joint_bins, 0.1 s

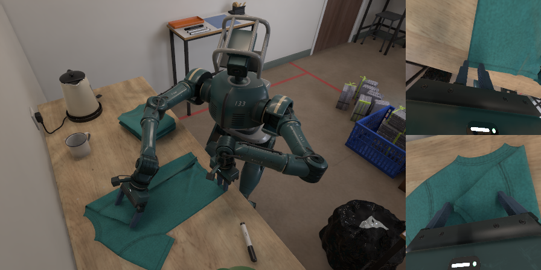R joints 101 0 -109 42 -99 67 -116, 713 -69 900, 55 -15 -82, -29 -96 -2, 107. L joints 96 43 -81 110 99 -101 50, 418 163 914, 0 0 -100, -30 -95 0, 22. Torso joints 261. Base. Camera 998 464 1767, -61 -42 -67, -56 83 0

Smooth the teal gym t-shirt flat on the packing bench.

128 128 128 128 128 128 128 247 128 128 128 128 128 128 128 51 128 128 128 128
